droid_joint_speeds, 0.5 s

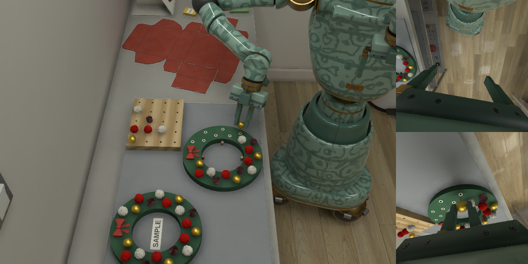R joints 56 80 -69 135 67 -83 98, 417 -344 82, 42 -8 -91, 20 98 0, 24. L joints 132 19 -94 118 149 -99 126, 348 28 312, 0 0 -100, 0 100 0, 110. Torso joints 260. Base. Camera 1393 -209 1105, -65 -19 -74, -28 96 0

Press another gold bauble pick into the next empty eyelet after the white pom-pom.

[0.08, -0.03, -0.19, -0.05, -0.12, 0.09, 0.02, 0.84, 0.00, 0.00, 0.00, 0.00, 0.00, 0.00, 0.00, 0.00, -0.001, 0.000, 0.000, 0.000]
